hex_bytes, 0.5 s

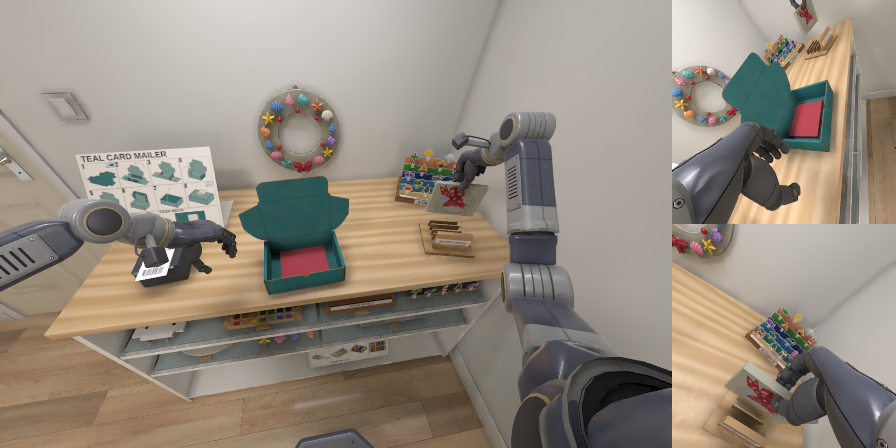R 360 370 577, 1 100 3, 8 -3 100, 9, tips 16 31 125, 23 55 125, 7 54 126, -10 42 57, -22 42 51. L -277 434 353, 3 100 4, -63 5 -77, 44, tips 15 -17 124, 21 -76 125, 4 -76 125, -12 -77 122, -28 -79 109. Base. Camera 1429, 0 67 74, 100 0 0

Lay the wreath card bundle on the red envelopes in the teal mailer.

D1259D8996EE8276F4FFF8008008008008008008008008007F48097F580080080080080080080080080088D800800800800800800800800800800800800800800800800800800
